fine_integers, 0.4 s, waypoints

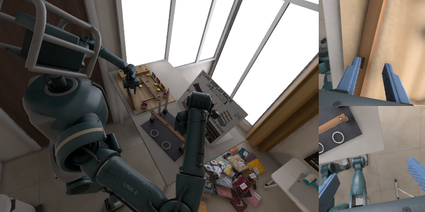R 379 -300 328, -1 -2 -100, 1 -100 2, 110. L 390 321 39, -1 0 -100, 98 -18 -1, 36. Base. Camera 100 -507 869, 37 56 -74, 87 -48 8
37922,-29989,32764,31232,147,-130,11000,39038,32140,3891,-24125,-20026,96,3613,0,0,0

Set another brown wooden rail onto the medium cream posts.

37913,-29982,32769,31233,148,-129,11000,38006,32310,5637,-24132,-20043,83,3613,0,-5,0
